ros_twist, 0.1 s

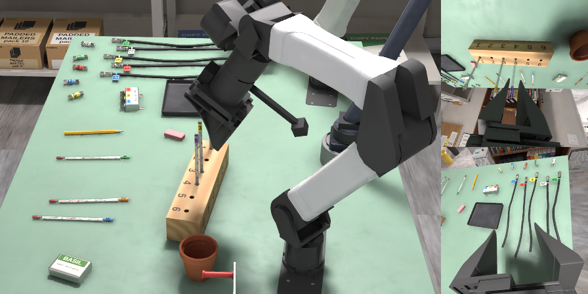R 306 -348 128, 65 39 -65, 45 -89 -8, 75. L 218 200 156, 49 -13 -86, 26 97 0, 19. Camera 52 1202 856, 13 -81 -57, -99 -17 1

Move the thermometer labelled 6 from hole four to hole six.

right_twist: {linear: {x: 0.000, y: 0.000, z: 0.000}, angular: {x: 0.00, y: 0.00, z: 0.00}}
right_gripper: {position: 0.075}
left_twist: {linear: {x: 0.012, y: -0.002, z: -0.013}, angular: {x: 0.00, y: 0.00, z: 0.00}}
left_gripper: {position: 0.019}
